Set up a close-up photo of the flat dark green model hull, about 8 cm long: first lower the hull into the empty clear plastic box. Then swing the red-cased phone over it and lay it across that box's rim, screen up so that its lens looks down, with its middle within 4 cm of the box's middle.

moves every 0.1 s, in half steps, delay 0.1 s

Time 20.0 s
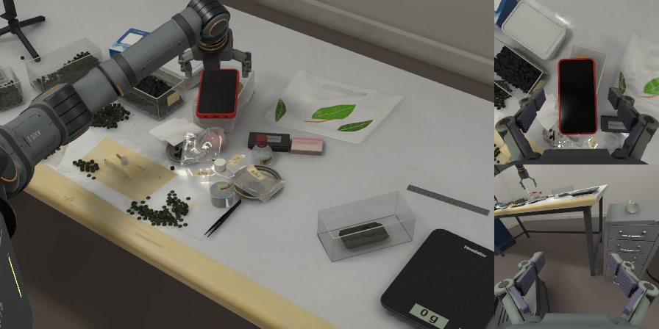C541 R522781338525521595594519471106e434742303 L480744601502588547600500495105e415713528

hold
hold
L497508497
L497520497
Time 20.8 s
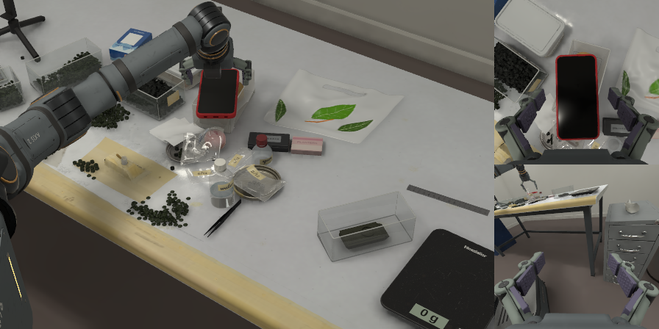C541 R522781338525521595594519471106e434742303 L480750601502588547600500495105e414715528

L497516497
hold
hold
hold
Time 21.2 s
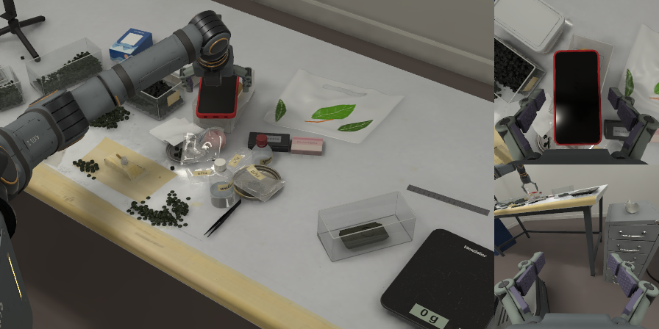C541 R522781338525521595594519471106e434742303 L480753601502588547600500496105e413716528

L498498499500500500466
hold
hold
hold
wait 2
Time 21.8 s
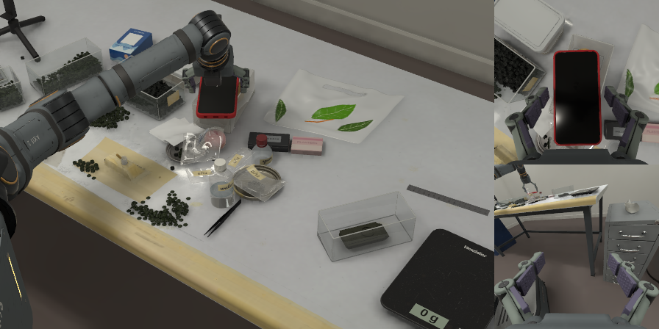C541 R522781338525521595594519471106e434742303 L480753601502588547600500496090e413716528

hold
hold
hold
hold
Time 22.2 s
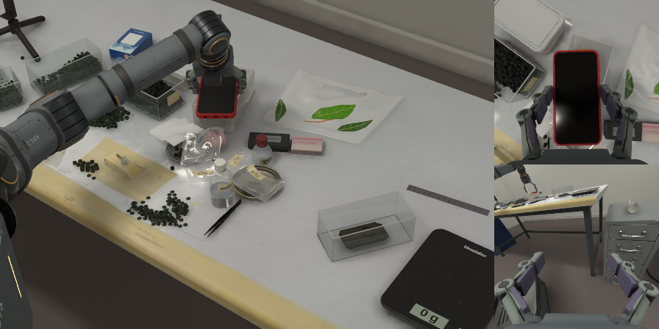C541 R522781338525521595594519471106e434742303 L480753601502588547600499496082e413716528

L500482494
L507464487
L518436473500502500500
L531422456
L549430428500504500500
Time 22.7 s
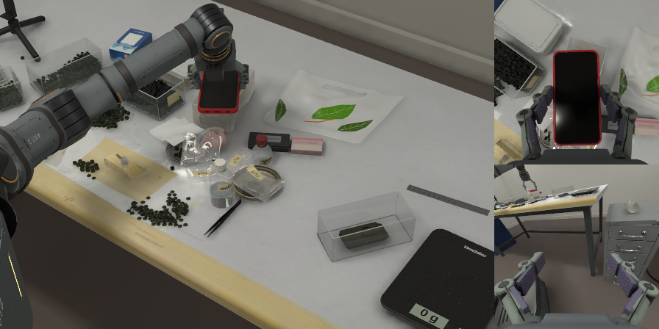C541 R522781338525521595594519471106e434742303 L481748599502588547600500496082e414715528

L564452408502506501500
L577476391500506500500
L582490387500506500500
L583496385500506500500
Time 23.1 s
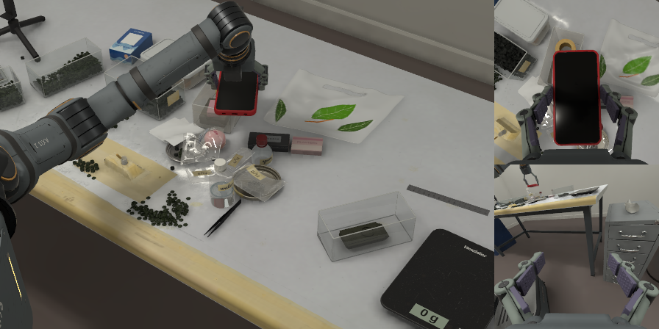C541 R522781338525521595594519471106e434742303 L493739583504588547600500492082e421718525

L583498385500508500500
L583498385
L583496385500506500500
L583496385500506500500
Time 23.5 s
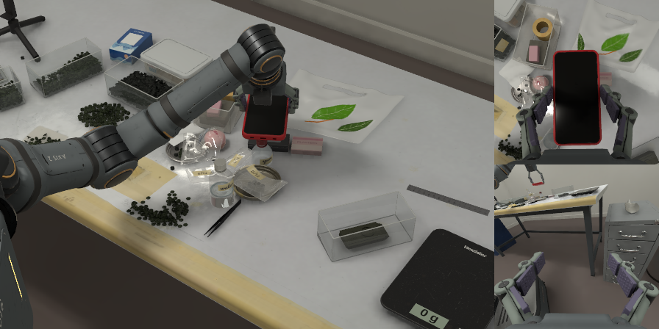C541 R522781338525521595594519471106e434742303 L507739564505588547599500489082e434726514

L583496385500508500500
L582498387498508499500
L582498387498506499500
L581502386500506500500
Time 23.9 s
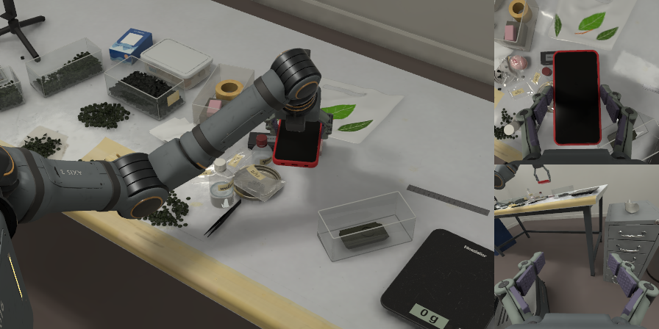C541 R522782338525521595594519471106e434742303 L522739544507588546599501485082e448729500

L581506386500508500500
L580514388501508498500
L579518392499508497500
L574524399
